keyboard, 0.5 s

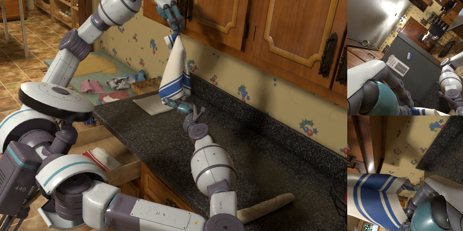R 24 740 1500, -84 -23 49, 44 26 86, 0, tips 21 48 154, 30 64 155, 6 60 154. L 41 457 1556, 48 85 -24, -30 41 86, 0, tips 22 -52 152, 33 -67 155, 7 -53 151. Base. Camera 1957, 3 47 88, 100 -6 0

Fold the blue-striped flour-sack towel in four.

R> d13 r11 s9 k1 q1 l4 L> a7 f3 w9 q2 j2
